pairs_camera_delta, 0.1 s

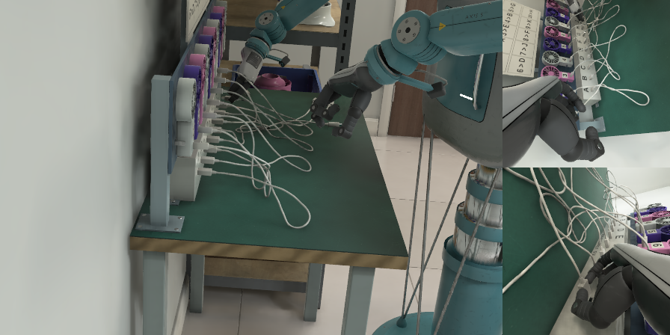R -57 -172 1851, -59 73 34, -4 39 -92, 5, tips 19 33 107, 18 60 108, 7 45 63. L 120 -57 1195, -48 87 10, 48 36 -80, 18, tips 17 -24 106, 17 -70 108, 7 -44 75. Base. Camera 605, 6 -92 -39

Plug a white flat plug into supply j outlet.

R: position x=-2 y=+0 z=+0 rotation rx=+0.0 ry=+0.1 rz=+0.1 grip=-5 thumb thumb_x=-1 thumb_y=+11 thumb_z=-6 index index_x=+2 index_y=-11 index_z=-6 middle middle_x=+0 middle_y=+1 middle_z=-2 | L: position x=+0 y=+0 z=+0 grip=-1 thumb thumb_x=+0 thumb_y=+0 thumb_z=+0 index index_x=+0 index_y=+0 index_z=+0 middle middle_x=+0 middle_y=+0 middle_z=+0 | base forward=+0 left=+0 turn_left=+0.0
